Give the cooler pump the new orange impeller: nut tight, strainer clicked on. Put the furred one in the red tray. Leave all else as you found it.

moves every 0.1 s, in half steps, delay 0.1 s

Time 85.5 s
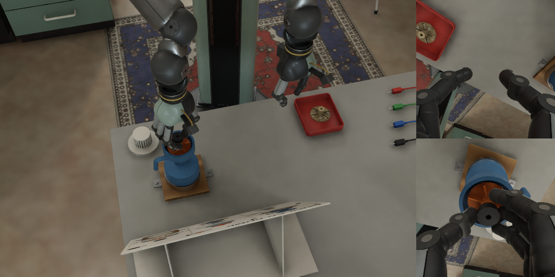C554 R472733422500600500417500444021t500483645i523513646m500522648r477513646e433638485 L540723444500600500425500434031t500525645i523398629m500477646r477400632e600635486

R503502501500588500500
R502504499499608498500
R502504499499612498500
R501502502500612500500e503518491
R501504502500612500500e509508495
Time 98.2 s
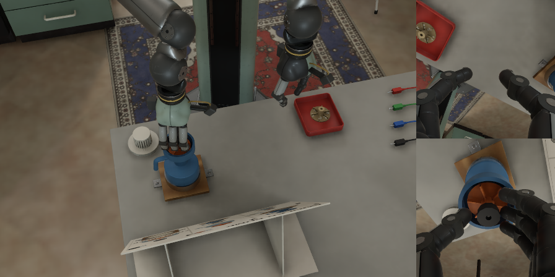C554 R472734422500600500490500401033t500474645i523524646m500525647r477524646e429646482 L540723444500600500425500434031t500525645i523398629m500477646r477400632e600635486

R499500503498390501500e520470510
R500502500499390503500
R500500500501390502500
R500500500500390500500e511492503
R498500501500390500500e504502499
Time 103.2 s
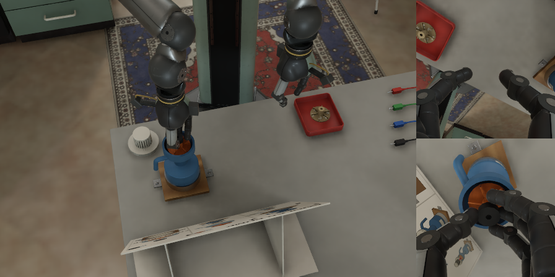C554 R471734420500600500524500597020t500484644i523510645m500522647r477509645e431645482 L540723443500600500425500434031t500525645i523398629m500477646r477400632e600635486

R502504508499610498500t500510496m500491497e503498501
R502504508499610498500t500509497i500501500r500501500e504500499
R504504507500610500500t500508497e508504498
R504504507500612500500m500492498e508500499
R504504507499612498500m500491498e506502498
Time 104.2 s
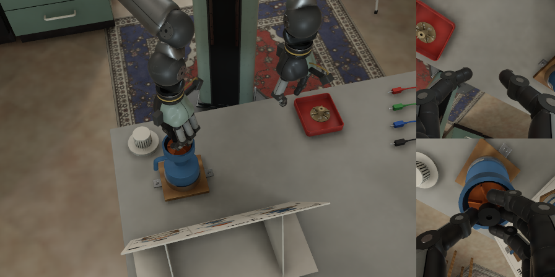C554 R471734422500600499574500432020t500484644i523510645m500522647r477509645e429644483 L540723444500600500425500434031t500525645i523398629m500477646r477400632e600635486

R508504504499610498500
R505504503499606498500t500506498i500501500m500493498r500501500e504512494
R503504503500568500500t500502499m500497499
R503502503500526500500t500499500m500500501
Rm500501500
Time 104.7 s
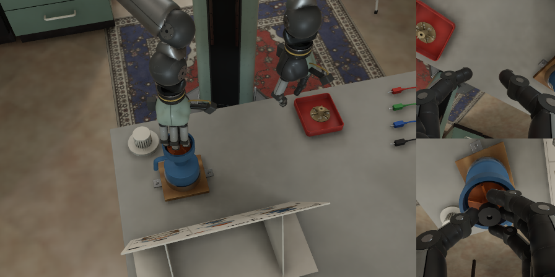C554 R472734422500600500492500400021t500484644i523510645m500523647r477510645e429646482 L540723444500600500425500434031t500525645i523398629m500477646r477400632e600635486

R501504502500500500500t500499500i500501500r500501500
Rt500499500i500502500r500502500
Rt500497500i500503500m500502500r500503500
Rt500492500i500509501m500505500r500509501
Rt500491500i500510501r500511501
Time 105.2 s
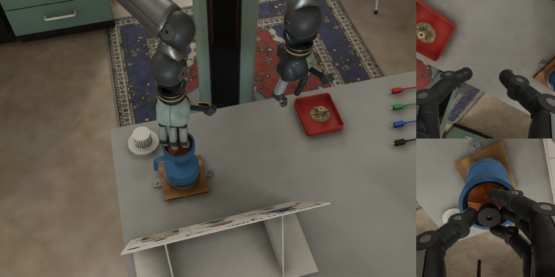C554 R472734422500600500489500401025t500482645i523512645m500525647r477512645e429646482 L540723444500600500425500434031t500525645i523398629m500477646r477400632e600635486

Rt500494500i500509501r500510501
Ri500506501m500500499r500506501
Rm500498499
Rr500502501
Rm500497500
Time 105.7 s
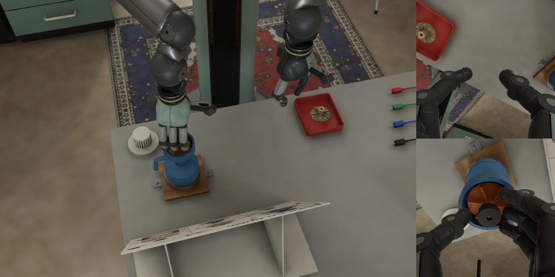C554 R472734422500600500490500401035t500474645i523524646m500527646r477524647e429646482 L540723444500600500425500434031t500525645i523398629m500477646r477400632e600635486

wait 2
R501500504500454500500
R501500502500408500500m500499500e517476507
R501500502499392503500
R498500501499390503500
R498502501500388500500
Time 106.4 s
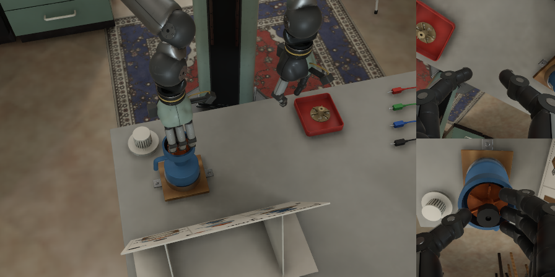C554 R471734422500600500542500409033t500474645i523524646m500525646r477524647e430642483 L540723444500600500425500434031t500525645i523398629m500477646r477400632e600635486

R500500500500390500500
R500500500501390502500e514492504
R501500502501390502500e510500499
R502502499500392500500e508502499
R502502499500390500500e508502499
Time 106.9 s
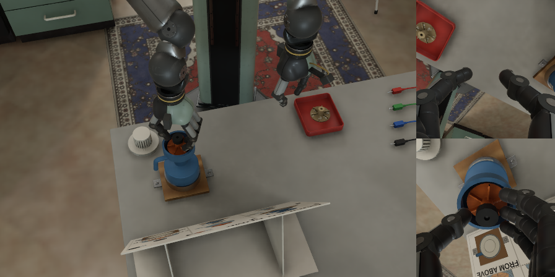C554 R471734422500600500600500491033t500474645i523524646m500524646r477524647e433639485 L540723444500600500425500434031t500525645i523398629m500477646r477400632e600635486

R503500501501390502500e510504497
R503500501501390502500e509506495
R503502501500388500500e510504497
R503502501500388500500e510502499
R503500501499390503500e510502499
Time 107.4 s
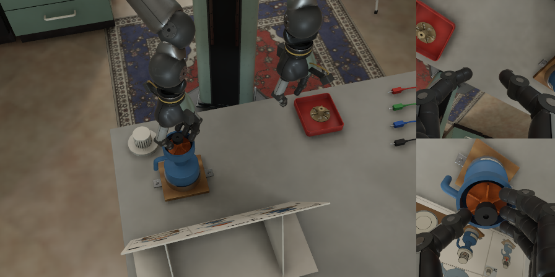C554 R471734421500600500558500581033t500474645i523524646m500524646r477524647e433639485 L540723444500600500425500434031t500525645i523398629m500477646r477400632e600635486

R505500503499392503500e510502499
R505500503501390502500e510500499
R503500503500388500500e510498499
R503502503500388500500e508500499
R502502506501390502500e508502499
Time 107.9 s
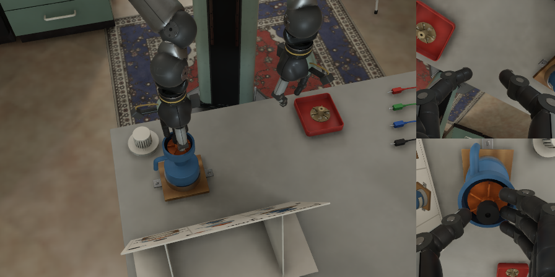C554 R472734421500600500460500592033t500474645i523524646m500524646r477524647e434638485 L540723444500600500425500434031t500525645i523398629m500477646r477400632e600635486

R502500506501390502500e506504498
R502500506500388500500e506500498
R501500504500388500500e506500498
R501500504501390502500t500501500i500499500m500499500r500498500e506502498
R501502504501388502500t500504500i500496500m500495500r500495500
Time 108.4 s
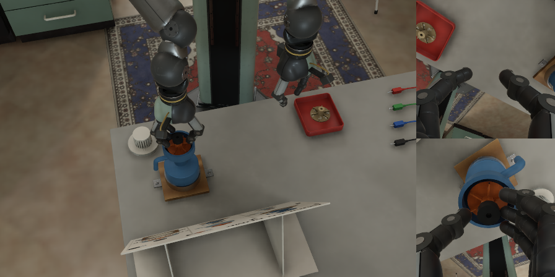C554 R472734422500600500401500512033t500474645i523524646m500525646r477524647e434638485 L540723444500600500425500434031t500525645i523398629m500477646r477400632e600635486

R501502504500396500500r500495500
R501500504500436500500t500504500i500496500m500501500r500495500
R502500506500476500500t500504501i500496501m500501500r500495500
Rt500504501i500496501r500496500
Rt500505500i500496500
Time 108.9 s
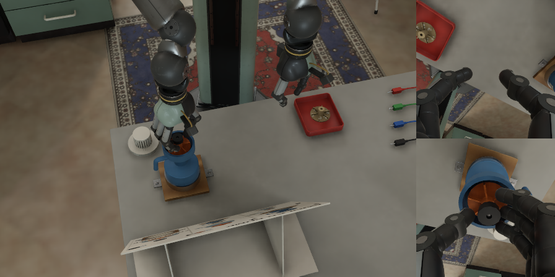C554 R472734422500600500417500444028t500478645i523519647m500525647r477518647e436635486 L540723444500600500425500434031t500525645i523398629m500477646r477400632e600635486

Rt500504498i500498499m500496499r500498499
Rt500511495i500495498m500492498r500494498
Rt500516492i500492496m500489496r500491496
Rt500517492i500492497m500488497r500491497
Rm500487497
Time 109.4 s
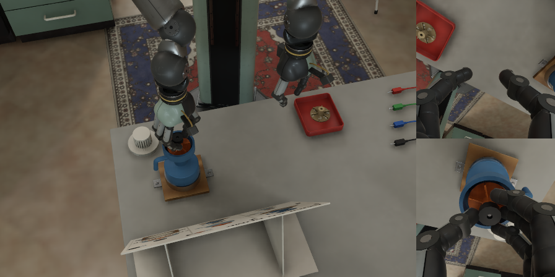C554 R472734422500600500417500444021t500485643i523513645m500524647r477511645e435635486 L540723444500600500425500434031t500525645i523398629m500477646r477400632e600635486

Rt500516493i500495499m500484496r500495499
R500500500498506501500
R500500500500542500500t500514494i500498500r500499500
R499500498499586498500t500512496i500500501m500484496
R497500499499606498500t500510497i500502501m500487497r500502501
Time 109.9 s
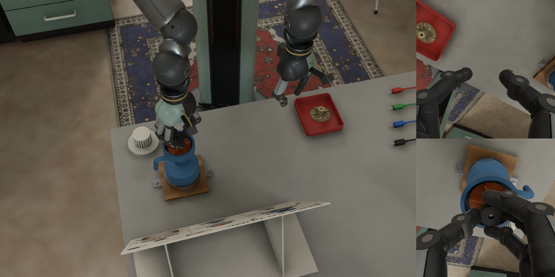C554 R473734422500600500411500455020t500487643i523505643m500525647r477504643e435636486 L540723444500600500425500434031t500525645i523398629m500477646r477400632e600635486

R498502501500612500500t500508497i500503501m500488497r500503501
R499502503500610500500t500506498i500504502m500490498r500504502
R497502505500610500500t500504498i500504501m500491498r500504502
R497502505500610500500t500503499i500504501m500492498r500504502
R500504506502612499500t500503499i500503501m500493498r500503501e503516495
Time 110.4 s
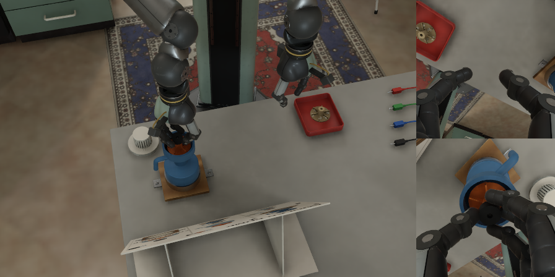C554 R472734421500600499414500552021t500484644i523509645m500523647r477507645e431643483 L540723443500600500425500434031t500525645i523398629m500477646r477400632e600635486

R500504506499610498500e508500499
R500502506500608500500t500505498e508500499
R500502506500608500500t500507498e508504498
R502504506500610500500t500509497i500499500r500499500e508504498
R502504506499610498500e508498499
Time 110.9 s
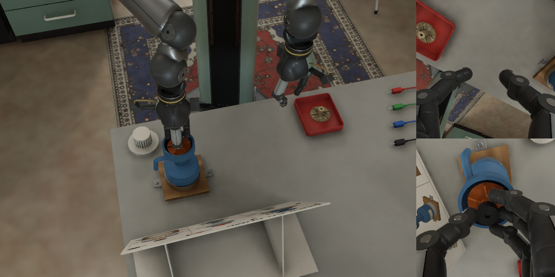C554 R471734421500600499501501600022t500482645i523512646m500522647r477510646e430645482 L540723444500600500425500434031t500525645i523398629m500477646r477400632e600635486

R502504508501610497500e506502498
R502502508501610497500t500507497e506502498
R502504508500610500500e506500500
R505502509500610500500e506498500
R505502509499610498500t500507498e506500498
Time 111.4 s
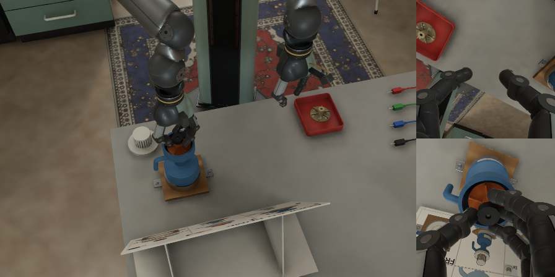C554 R471734421500600499587501550021t500483644i523511646m500522647r477509646e430645482 L540723444500600500425500434031t500525645i523398629m500477646r477400632e600635486

R505504509499608498500t500508497e506502498
R505502509499610498500t500509497i500500499m500493498e508502498
R506502506501610497500e508502498
R508502506499610498500e508498499
R508502506500608500500r500499499e510500499
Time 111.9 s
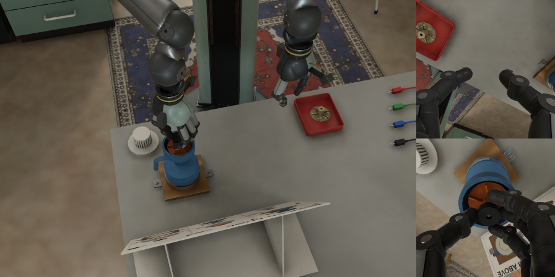C554 R471734422500600500587500450021t500484644i523511645m500523647r477509646e429645482 L540723444500600500425500434031t500525645i523398629m500477646r477400632e600635486

R508502506500608500500i500499500m500492498e510504497
R508502504499610498500t500509497m500491498e508502498
R508502504499604498500t500507498m500493498
R505502503500566500500t500502499m500497499
R505504503500526500500t500499500i500501500m500500499r500501500
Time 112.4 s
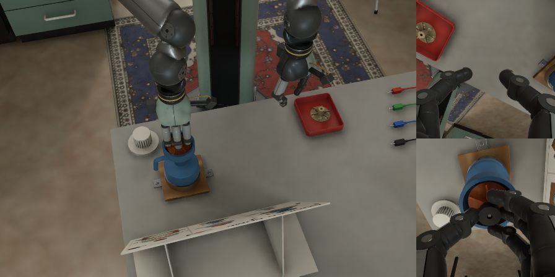C554 R471734422500600500503500400021t500484644i523510645m500523647r477508645e429645482 L540723444500600500425500434031t500525645i523398629m500477646r477400632e600635486

Rt500499500i500502500m500501500
R503502503t500499500r500502500
Rt500499500i500502500m500501500r500502500
Rt500497500i500504500m500502500r500504500
Rt500492500i500509501m500506500r500509501
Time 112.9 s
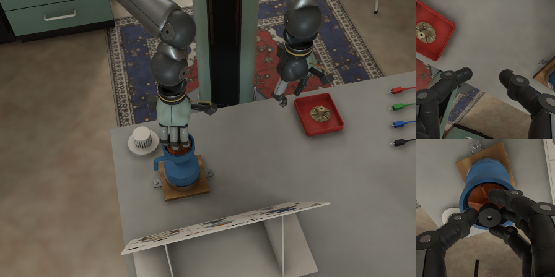C554 R472734422500600500492500400025t500482644i523512645m500525647r477510645e429647481 L540723444500600500425500434031t500525645i523398629m500477646r477400632e600635486

Ri500510501m500505500r500512502
Ri500508501m500502499r500511501
Ri500505501m500499500r500507501
Rm500498500
Rm500497500
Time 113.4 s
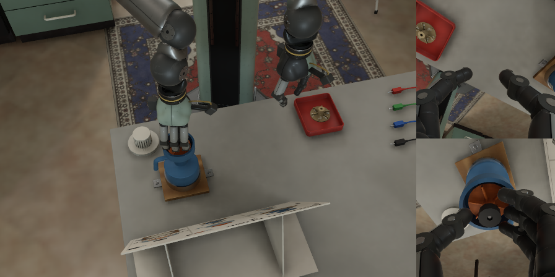C554 R472734422500600500492500400036t500475645i523523646m500529647r477523646e429646481 L540723444500600500425500434031t500525645i523398629m500477646r477400632e600635486

Ri500501500m500497500
Rm500497500
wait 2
R501502502500456500500m500499500e512486505
R499502503500410500500
R499500503500394500500
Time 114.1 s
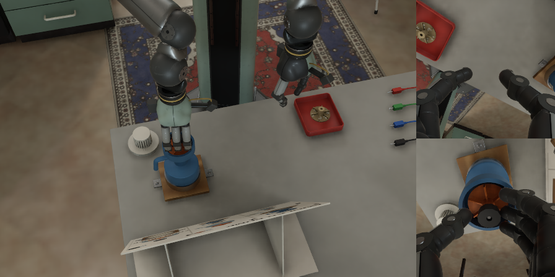C554 R472734422500600500514500401033t500474645i523524646m500525647r477524646e429645482 L540723444500600500425500434031t500525645i523398629m500477646r477400632e600635486

R498500501500392500500e520474510
R498500501499394503500
R500500500499394503500
R500500500500392500500e513494502
R500502500500392500500e508504498
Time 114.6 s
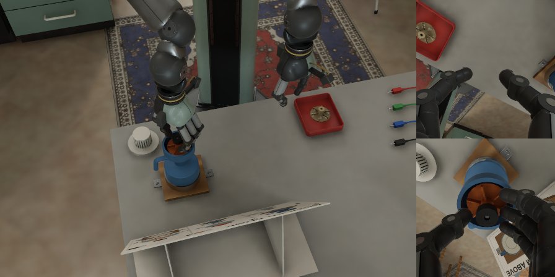C554 R471734422500600500591500459032t500474645i523524646m500525647r477524646e433638485 L540723444500600500425500434031t500525645i523398629m500477646r477400632e600635486

R500502500500394500500e507506496
R502500499501394502500e510504497
R503500501501394502500e511502496
R503502501501394502500e510502499
R503502501500392500500e508504498
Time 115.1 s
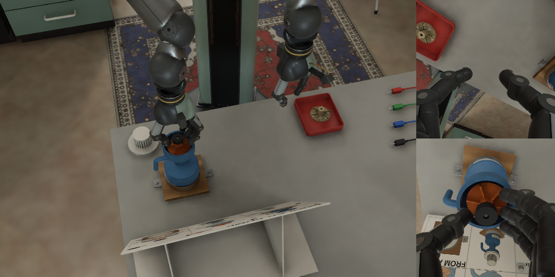C554 R471734421500600500584500554032t500474645i523524646m500525647r477524646e433639485 L540723444500600500425500434031t500525645i523398629m500477646r477400632e600635486

R503502501500392500500e508504498
R503502501500394500500e510500499
R505502503499392503500e512500498
R505500503499392503500e510502499
R503500503501394502500e508504498
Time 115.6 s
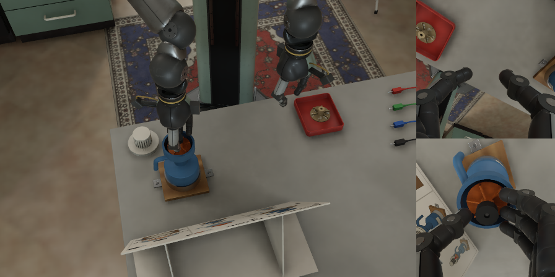C554 R472734421500600500498500600032t500474645i523524646m500525647r477524646e434638485 L540723444500600500425500434031t500525645i523398629m500477646r477400632e600635486

R501500504500396500500e508500499
R503502503500394500500e508500499
R502502506501394502500e508504498
R504500505501394502500e506502498
R501500504500392500500e506498500
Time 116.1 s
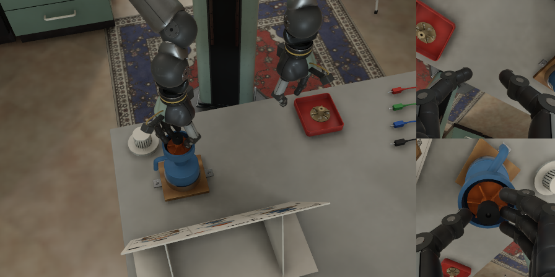C554 R472734421500600500415500553032t500474645i523524646m500525647r477524646e434638485 L540723444500600500425500434031t500525645i523398629m500477646r477400632e600635486

R501502504500394500500t500501500i500499500m500498500r500499500e506498500
R501502504500394500500t500504500i500496500m500499500r500495500e504502499
R502500506500400500500m500499500
R501500504500436500500t500504500i500496500m500501500r500495500
Rt500504500i500496500r500495500
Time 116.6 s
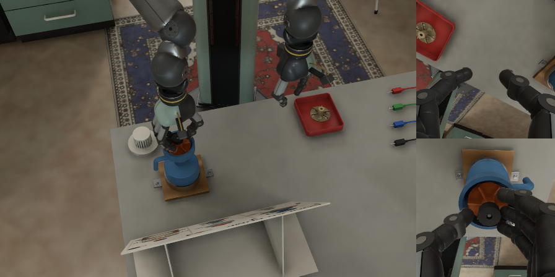C554 R472734422500600500407500462029t500477644i523521646m500524647r477520646e434637485 L540723444500600500425500434031t500525645i523398629m500477646r477400632e600635486

Rt500504500i500496500r500496500
Rt500504500i500496500m500499500
Ri500499500m500497500
Rt500513495i500494498m500490498r500493498
Rt500522489i500489495m500485495r500488495
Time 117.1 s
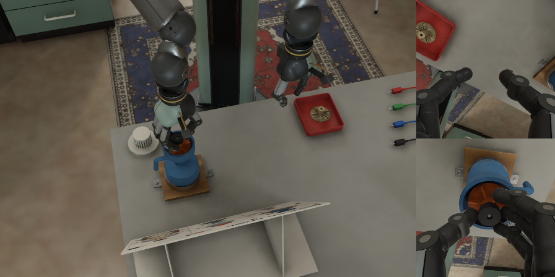C554 R472734422500600500409500459024t500482644i523516646m500525647r477515646e435636486 L540723444500600500425500434031t500525645i523398629m500477646r477400632e600635486

Rt500523488i500488495m500484495r500487495
Rt500520490i500491497m500483495
Rt500517492i500497500r500497499
Rt500514494i500500501r500500501
R496500501498504501500t500515493
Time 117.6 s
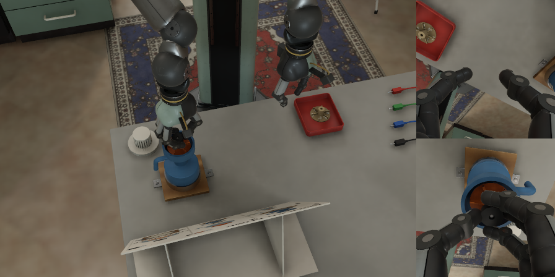C554 R473734422500600500409500459020t500487643i523504642m500525647r477502642e435636486 L540723444500600500425500434031t500525645i523398629m500477646r477400632e600635486

R498500501498540501500t500518491i500498500m500480494r500499500
R498500501500582500500t500519491r500497499
R496502501502604499500m500480494
R496502501500608500500t500517492r500499500
R495502504500610500500
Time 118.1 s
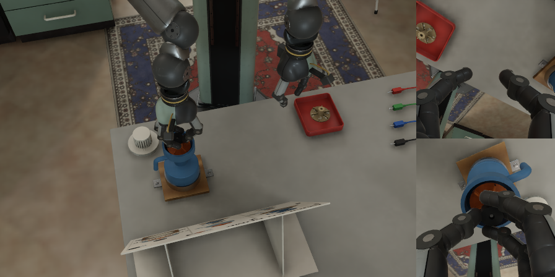C554 R473734421500600500401500517020t500488643i523503642m500525647r477501642e433640484 L540723443500600500425500434031t500525645i523398629m500477646r477400632e600635486

R496502506499610498500t500515494i500501501m500481495r500501501
R496502508499610498500t500514494i500502501m500482495r500502501e498518492
R496502508502610499500t500514494m500483496e505508496 L501500504
R497502509502610499500t500513494i500502501m500485496r500502501e508504498
R499504509500608500500t500512495i500502501m500487496r500502501e506502498
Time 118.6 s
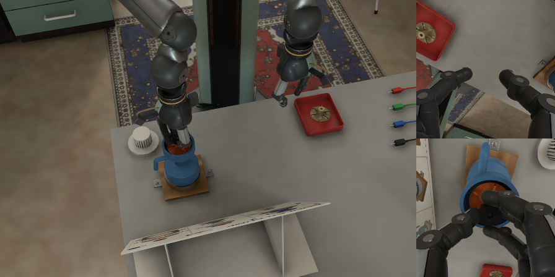C554 R472734420500600499463501593020t500486644i523504643m500523647r477502643e431645482 L540723443500600500425500434031t500525645i523398629m500477646r477400632e600635486

R499504511500608500500t500512495i500503501r500503501e506498500
R501502510502606499500t500511496m500488497e508504498
R501504510502608499500m500489497e506504498
R503504510500608500500t500513495e506500500
R503504510500606500500e506504498
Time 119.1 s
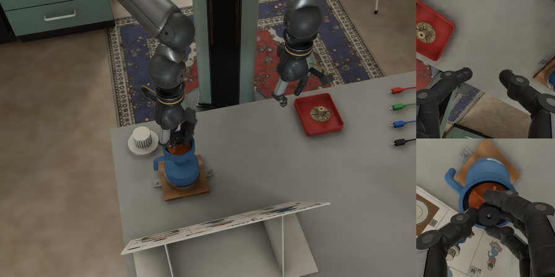C554 R471734420500600499559501581020t500484645i523507644m500522647r477505644e430645482 L540723443500600500425500434031t500525645i523398629m500477646r477400632e600635486

R503504510499606498500e502502499
R505504509501608497500e504500501
R505504509501608497500e506504498
R507504508500610500500e508504498
R509504508500608500500e508500499
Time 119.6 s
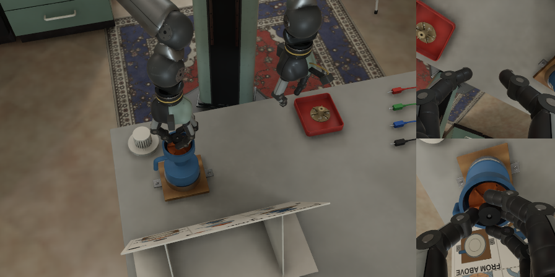C554 R470734421500600500600500495020t500485645i523507644m500523647r477506644e429645482 L540723444500600500425500434031t500525645i523398629m500477646r477400632e600635486

R509504508499608498500t500512495e508500498
R508504506499608498500e506502498
R508504506499608498500e508502498
R509504503499608498500e510504497
R507502502500608500500e510504497
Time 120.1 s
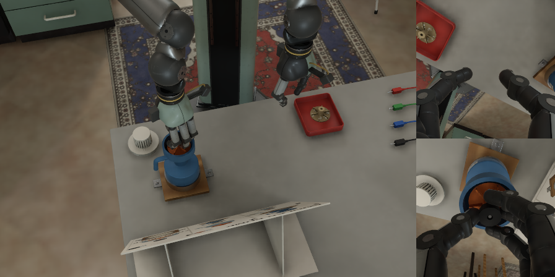C554 R471734422500600500549500413020t500485644i523507644m500523647r477506644e429645482 L540723444500600500425500434031t500525645i523398629m500477646r477400632e600635486

R507502502500604500500t500509496m500490497
R507502502500568500500t500504499m500496499
R507502502499526498500t500499500m500499500
R504502501i500501500m500499500r500501500
Ri500502500m500500499r500502500
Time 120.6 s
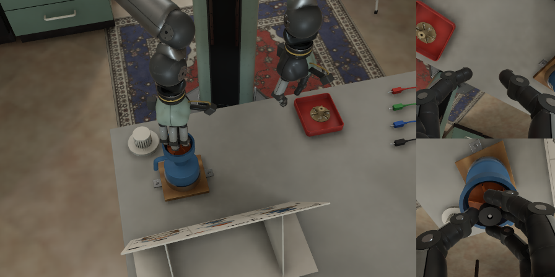C554 R472734422500600500491500400023t500484645i523507644m500525647r477506644e428647481 L540723444500600500425500434031t500525645i523398629m500477646r477400632e600635486

Rt500500499i500502500
Rt500499499i500503500m500503500r500503500
Rt500494499i500509501m500506500r500509501
Rt500490500i500513502m500507500r500515502
Ri500512502m500504500r500514502
R501502504t500495501m500500499
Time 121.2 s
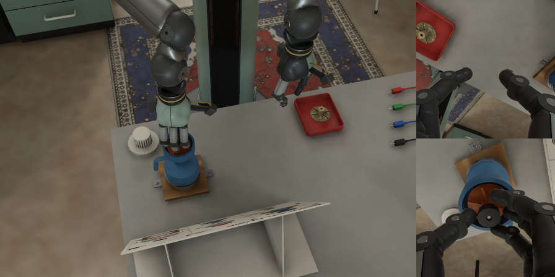C554 R472734422500600500491500400034t500478644i523516645m500530647r477515645e428647481 L540723444500600500425500434031t500525645i523398629m500477646r477400632e600635486

Rt500499501i500504501m500498500r500505501
Rm500497500
Rm500497500
Ri500501500m500497500
Rm500497500
Rm500497500
R501500504t500499500i500502500m500499500r500502500
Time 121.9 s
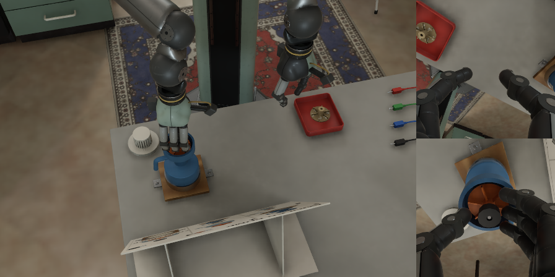C554 R472735422500600500491500400034t500474645i523524647m500526647r477524646e428647481 L540723444500600500425500434031t500525645i523398629m500477646r477400632e600635486

R501486504t500495500i500505500m500503500r500505500e514486504
R499470504500498500500t500492500i500508500m500507500r500508500e517476507
R492460513500490500500t500489500i500510500m500510500r500510500e504462518
R479462526500484500500t500488500i500511500m500511500r500511500e485456524
R460474544498482501500t500489500i500511500m500511500r500511500e454462527
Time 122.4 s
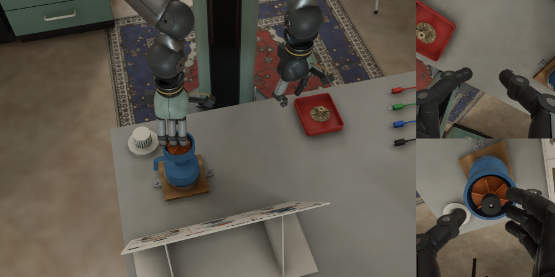C554 R470728424500600500496500400049t500466645i523533647m500533647r477533647e428642484 L540723444500600500425500434031t500525645i523398629m500477646r477400632e600635486

R442492561501480502500e428474531
R437520566500480500500i500504500m500504500r500504500e421490529
R440542561500480500500
R446560555503480501500
R455570548503480501500e444536508
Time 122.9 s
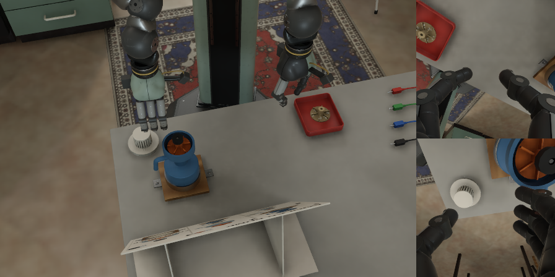C554 R455731439500600499515499401067t500457645i523542647m500542647r477542647e409637492 L540723444500600500425500434031t500525645i523398629m500477646r477400632e600635486

R460578544500480500500
R463582541500480500500
R467578536501480502500
R474576529501480502500
R483564520500480500500e490524495
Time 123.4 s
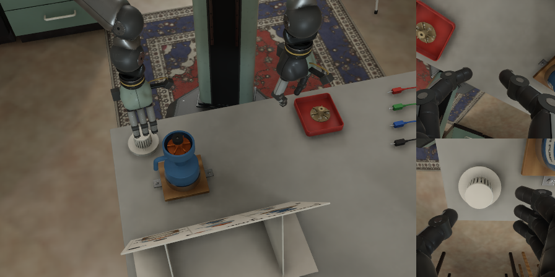C554 R445752450500600500533500406067t500457645i523542647m500542647r477542647e395647494 L540723444500600500425500434031t500525645i523398629m500477646r477400632e600635486

R493548511500482500500
R497528505500488500500
hold
hold
R501500504
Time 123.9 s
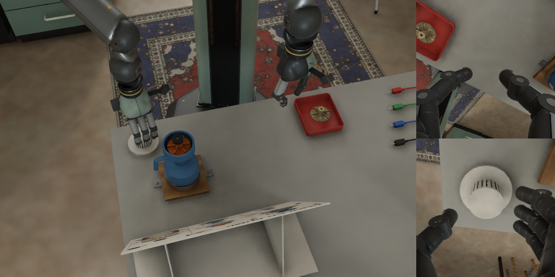C554 R443761452500600500543500410067t500457645i523542647m500542647r477542647e393652493 L540723444500600500425500434031t500525645i523398629m500477646r477400632e600635486

R501502504
R503518503
R504538505t500501500i500499500m500499500r500499500
R502544506t500504500i500495500m500495500r500495500
R501540504t500507499i500496500m500496500r500496500
